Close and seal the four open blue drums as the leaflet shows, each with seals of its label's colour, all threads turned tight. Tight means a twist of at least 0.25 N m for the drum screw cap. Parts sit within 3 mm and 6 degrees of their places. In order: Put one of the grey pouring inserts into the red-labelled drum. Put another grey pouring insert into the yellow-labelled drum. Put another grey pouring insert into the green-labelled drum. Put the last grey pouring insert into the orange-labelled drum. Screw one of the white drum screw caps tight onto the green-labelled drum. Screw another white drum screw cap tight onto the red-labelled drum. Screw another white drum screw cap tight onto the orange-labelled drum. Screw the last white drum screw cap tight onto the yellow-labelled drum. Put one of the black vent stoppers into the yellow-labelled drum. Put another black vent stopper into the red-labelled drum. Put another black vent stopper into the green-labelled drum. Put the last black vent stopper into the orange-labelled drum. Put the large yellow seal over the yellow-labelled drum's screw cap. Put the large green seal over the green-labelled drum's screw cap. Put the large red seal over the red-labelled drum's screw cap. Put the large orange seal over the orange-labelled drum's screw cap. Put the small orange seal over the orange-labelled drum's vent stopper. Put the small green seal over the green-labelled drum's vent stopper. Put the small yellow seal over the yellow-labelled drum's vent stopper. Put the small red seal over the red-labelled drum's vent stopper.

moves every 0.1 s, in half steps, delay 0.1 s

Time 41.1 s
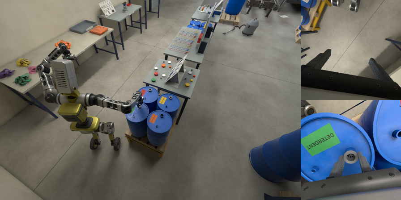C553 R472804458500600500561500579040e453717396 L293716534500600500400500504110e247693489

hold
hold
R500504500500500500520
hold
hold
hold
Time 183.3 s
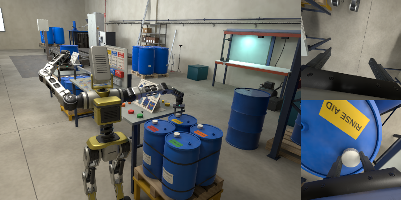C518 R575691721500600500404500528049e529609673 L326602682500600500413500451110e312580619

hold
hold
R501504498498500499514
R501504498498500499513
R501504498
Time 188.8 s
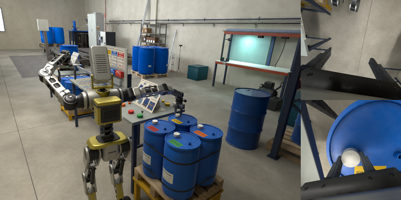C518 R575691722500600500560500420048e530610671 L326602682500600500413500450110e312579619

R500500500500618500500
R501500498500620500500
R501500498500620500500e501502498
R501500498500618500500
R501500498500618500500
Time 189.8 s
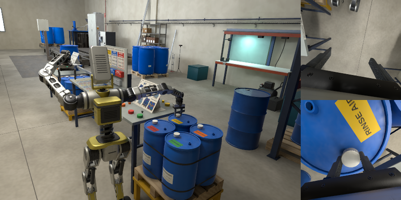C518 R575692722500600500400500498048e529610673 L326602682500600500413500451110e312580619

R501500498500574500500
R501500498500530500500
hold
hold
R501500498500500500514
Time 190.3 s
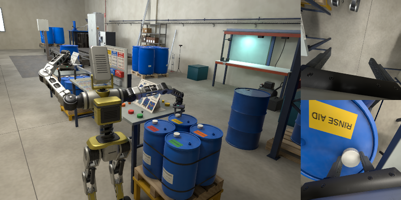C518 R575692722500600500409500542048e529609673 L326602682500600500413500451110e312580619

hold
hold
hold
R499500502500494500500
R499500502500454500500
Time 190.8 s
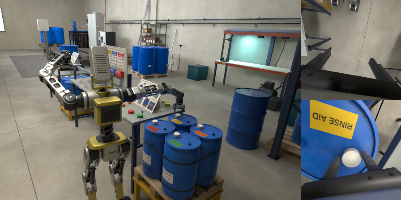C518 R575692721500600500409500541062e529609673 L326602682500600500413500451110e312580619

R500500500500410500500
R500500500500388500500
R500500500500382500500e505506496
R500500500498382499500
R500500500500382500500
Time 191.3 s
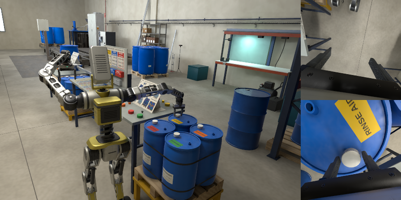C518 R575692721500600500410500457062e530610672 L326602682500600500413500451110e312580619

R500502500500382500500
R500500500500382500500
R500500500500382500500
R500500500500388500500
R500500500500426500500
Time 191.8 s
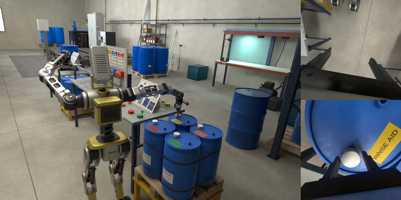C518 R575692721500600500486500401062e530610672 L326602682500600500413500451110e312580619

R500500500500470500460
R500500500500494500460
R500500500500500500460
R501500498500502500490
R501500498500506500490
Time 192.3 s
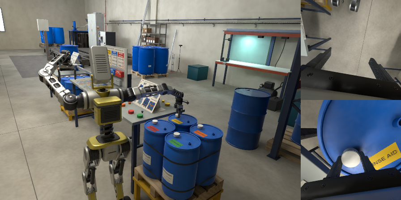C518 R575692722500600500520500402049e530610672 L326602682500600500413500450110e312580619

R501500498500544500490
R500500500500588500500
R500500500500610500500e502504501
R501500498500614500500
R501500498500614500500
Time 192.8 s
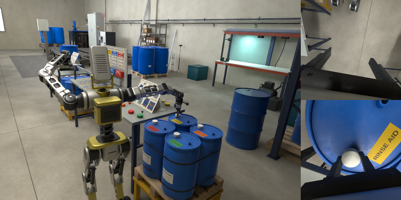C518 R575692722500600500457500410049e530611672 L326602682500600500413500450110e312580619

R501500498500612500500
R501500498500602500500
R501500498500588500500
R500500500500576500500
R499500502500564500500
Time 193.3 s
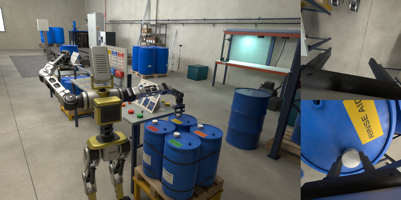C518 R575692721500600500403500477049e529610672 L326602682500600500413500451110e312580619

R500500500500542500500
hold
hold
R502500501500506500521
hold
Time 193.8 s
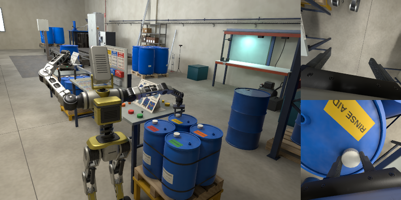C518 R575692721500600500400500498049e529610673 L326602682500600500413500451110e312580619

hold
hold
R498498499
R498472499500496500500
R496440498500488500472e509468475
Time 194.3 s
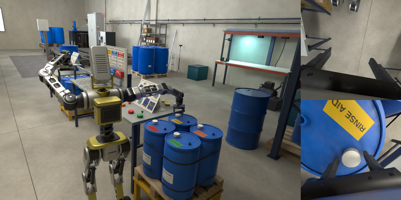C518 R575691721500600500400500500070e530608672 L326602682500600500413500451110e312580619

R476430494502464501500
R450444491504436500500
R428466486506422501500
R414488482505420503500
R409500479504422505500e505468450
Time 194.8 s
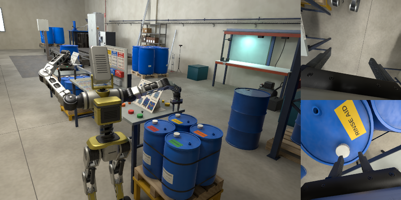C518 R563678719499600503412501453042e531593658 L326602682500600500413500451110e312580619

R406502480503422506500e504480455
R406500480503422506500e502486462
R407500478503422506500
R407500478502422508500
R407500478501420507500
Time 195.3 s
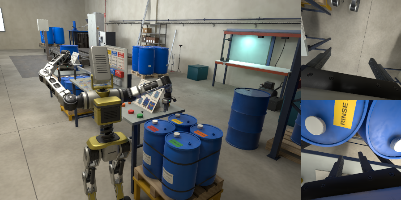C518 R538678714492600503466500406042e532589649 L326602682500600500413500450110e312580619

R407500478500420509500
R409500479498422508500e505508496
R409500491498422508500e507518513
R410500505496422507500e505526532
R420500529496422507500e502542558
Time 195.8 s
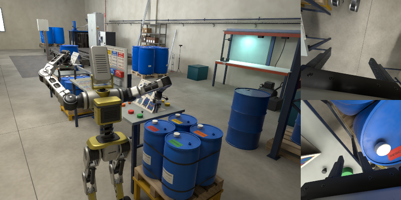C518 R516678710486599495532500405042e532590649 L326602682500600500413500451110e312579619

R434502550497422505500
R445500568495422504500
R452500574494422503500
R456500576494422503500
R458502577494422503500
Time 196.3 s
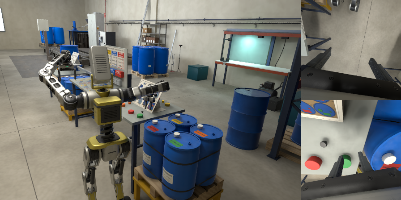C518 R497677726491598480591499458042e529610674 L326602682500600500413500451110e312580619

R460502574495426502500
R463500567496432500500
R477498542498458499500
R491500516500484500500
hold
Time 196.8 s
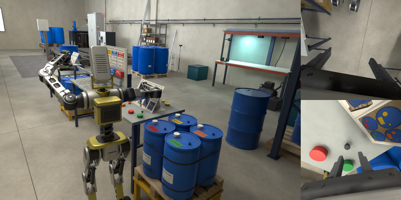C518 R489677741503597474599500511042e517625690 L326602682500600500413500450110e312580619

R503500499
hold
B504500502
B512500504
B522500507
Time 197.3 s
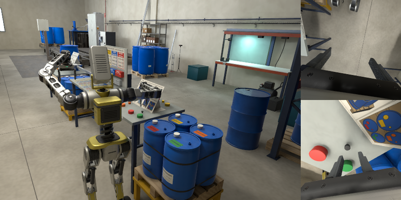C518 R488677742503597475599500511042e516625692 L326602682500600500413500450110e311579620

B531500511
B539501514
B546501517
B553501519
B559501521
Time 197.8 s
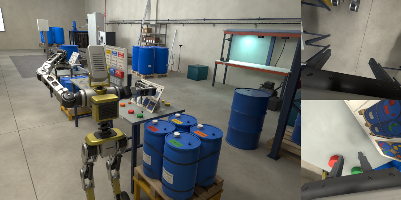C518 R473677759504597475599500515042e504625709 L314602693500600500415500447110e302580630

B563501522
R497500501 B566501524
B569502525
B570502525
B570502525
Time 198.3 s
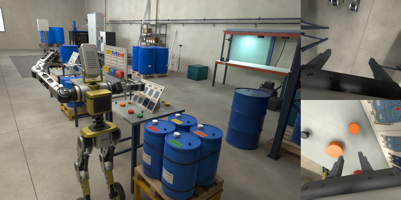C518 R437678796506597475597500525042e469625753 L285602715500600500421500439110e277580653

B568501524
B565501523
B561501522
B557501521
B551501519
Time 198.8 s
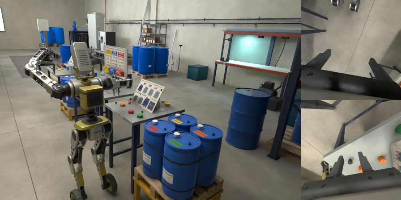C518 R401678827509597476594500533042e438625785 L256602732500600500427500432110e254580669

B544501516
B536501513
B527500510
B518500506
R503500499 B509500503
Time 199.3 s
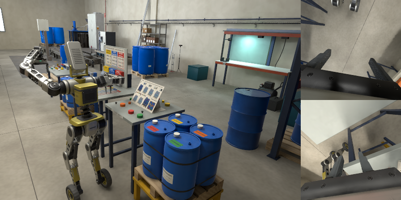C518 R379678843510597476592500538042e420625801 L239602741500600500430500428110e242580677

hold
hold
hold
hold
hold
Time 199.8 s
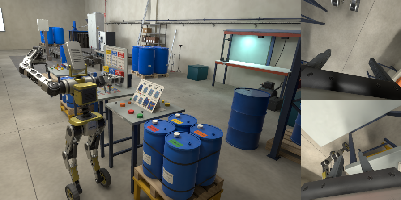C518 R378678843510597476592500538042e420625802 L239602741500600500430500428110e242580677

hold
R506500501
R534500505
R566500509
R592500512
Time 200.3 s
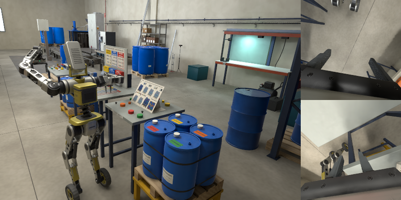C518 R385678844510597476592500538042e423623800 L238602741500600500430500428110e242580677

R604500514
R609500514
R607500513
R606498515
R608498516
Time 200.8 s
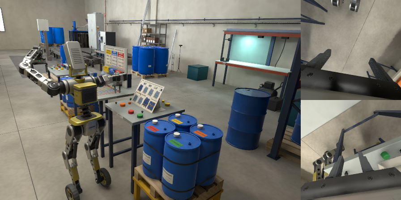C518 R414678848509597476592500538042e432614794 L238602741500600500430500428110e242580677

R608500511
R609500510
R609500505
R607500500
R608500495
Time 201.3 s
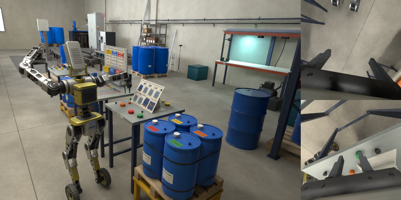C518 R443678850509597476592501538042e434612792 L238602741500600500430500428110e242580677

R606500494
R594500495
R581498494
R551500494
R518504496
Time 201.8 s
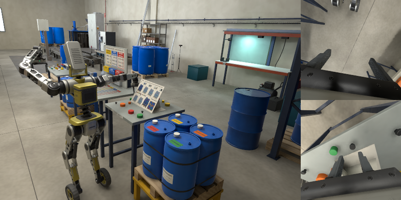C518 R466677848509597476592501538042e429618796 L238602741500600500430500428110e242580677

hold
hold
hold
R500508500e500506500 L500508500e500508500
R500522500e500522500 L500522500e500522500
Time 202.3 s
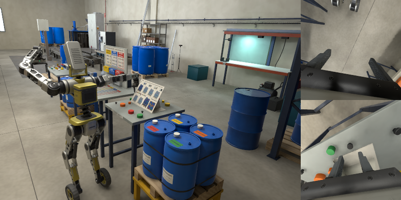C518 R466678848510597476592500538042e429619796 L238602741500600500430500428110e242580677

R499538502e499538502 L500540500e500538500
R497548501e499546502 L500548500e498546499
R500548500e500544500 L500548500e498546499
R500542500e500540500 L500540500e500542500
R500528500e503532499 L500528500e504532502
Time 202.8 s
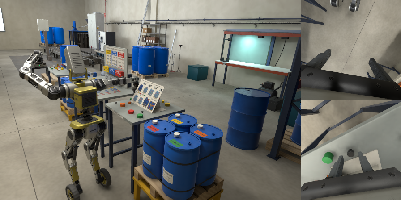C518 R466690848510597476592500538042e428630796 L238614741500600500430500428110e241591677

L500512500e504516502
hold
hold
hold
hold
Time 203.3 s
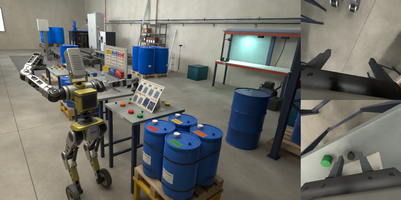C518 R466691848510597476592500538042e429632796 L238616741500600500430500428110e242593677

R501502498500500500466
hold
hold
hold
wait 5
R501500498
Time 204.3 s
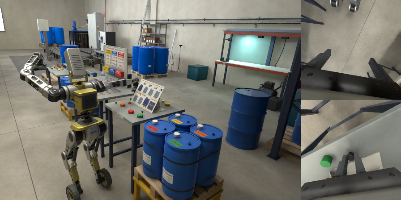C518 R466691847510597476592500538020e429632796 L238616741500600500430500428110e242593677

hold
hold
hold
R500494500 L500496500
R500482500e496486503 L500482500e500482500
R500466500e495468504 L500464500e500464500
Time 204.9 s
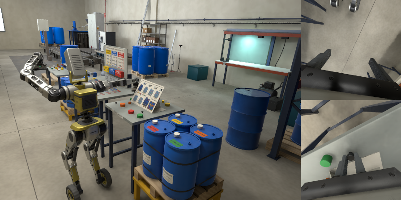C518 R466691847510597476592500538020e430631795 L238615741500600500430500428110e242593677

R500454500e496456503 L500454500e500454500
R500452500e500454500 L500454500e502454501
R500456500e500458500 L500456500e502456501
R500468500e497464501 L500466500e498464499
R500484500e496480503 L500484500e496480498
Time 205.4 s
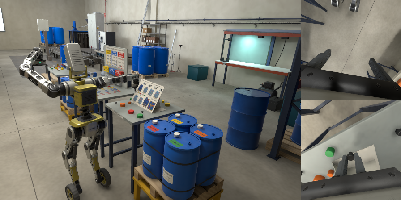C518 R466678847510597476592500538020e429619796 L238603741500600500430500428110e242580677

hold
hold
hold
hold
R474498502501500498500
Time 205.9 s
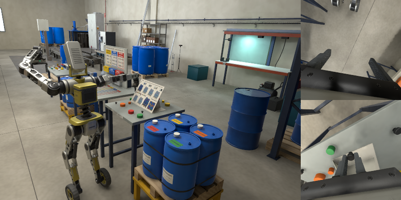C518 R466678847510597476592500538020e429618796 L238602741500600500430500428110e242579677

R448500499
R427500492
R408500493
R396500493
R391500495
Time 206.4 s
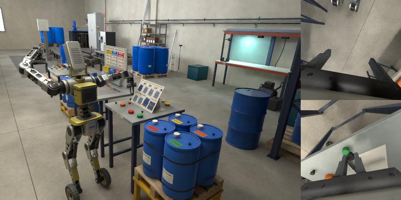C518 R446678846511597477592499539020e435607789 L238602741500600500430500428110e242579677

R391500495
R391500495
R391500495501500503500
R391500495
R391500495
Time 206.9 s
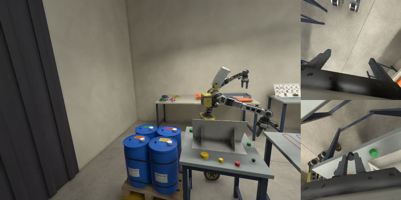C512 R732660535479597513446499416020e688591571 L822585723500600500516500599110e783562774

R587500566
R586500565
R586500565
R583500564
R576500558e551538504
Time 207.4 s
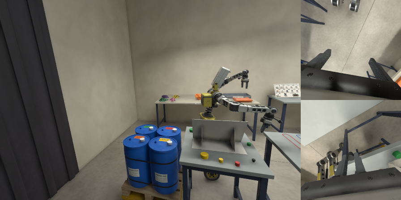C512 R758660554479597513446500416020e701605570 L822585723500600500516500599110e783562774

R555500544e540524505
R527500522
R507502505
hold
R500500500499500498500
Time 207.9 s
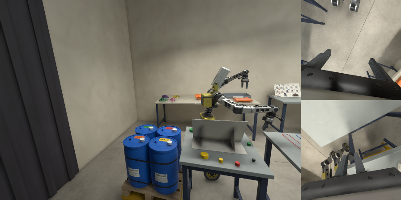C512 R766660560479597513446500416020e707609570 L822585723500600500516500599110e783562774

hold
hold
B498500500
B494500498
B487500496
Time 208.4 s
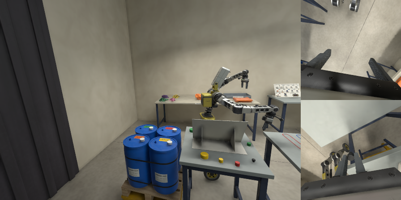C512 R765660560479597513446500416020e706608570 L821585723500600500517500599110e782562774

B479500494
B471500492
B464500490
B458501488
B452501487
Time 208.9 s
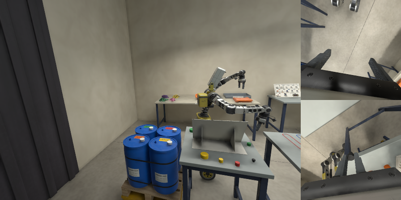C512 R747660560480597513443500418020e691608572 L808585722500600500519500598110e772562774

B447501485
B442501484
B438501482
B434501481
B431501481
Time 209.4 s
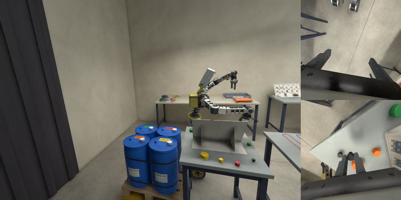C512 R703660564481597515438500422020e646608581 L776585722500600500526500597110e741562776

B429501480
R497498499 L500500500 B428501480
B428501479
R500500500 B428502480
B429502480
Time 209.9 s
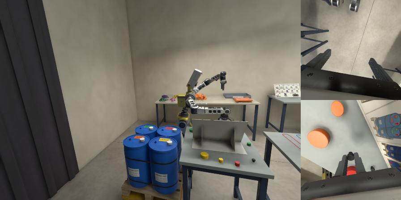C512 R655660572482597516432500427020e599608593 L739585723500600500533500594110e709562780

L500500500 B431501481
B433501481
L500500500 B437501482
L501500502 B441501483
R503500501 B446501485
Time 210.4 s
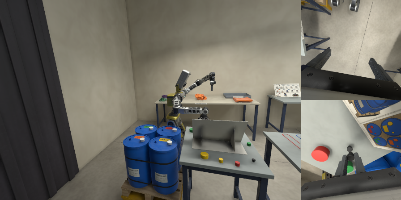C512 R611660583483597517427500431020e557608607 L706584728500600500540500592110e680562787

B451501486
B457500488
B463500490
B470500492
B478500493
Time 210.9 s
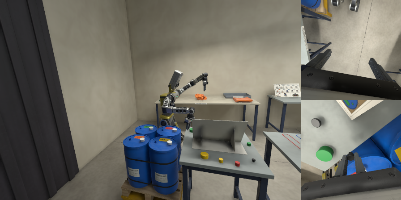C512 R585660591484597518424500435020e531608618 L685584732500600500544500590110e662562792

B485500495
B492500498
hold
hold
hold
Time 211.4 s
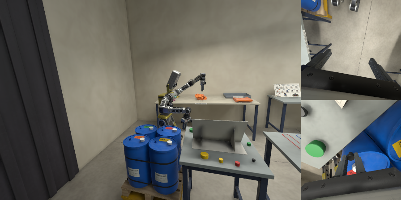C512 R580660592484597518424500435020e527608620 L681585732500600500544500590110e658562793

hold
R495500498
R468500489
R436500478
R413500469
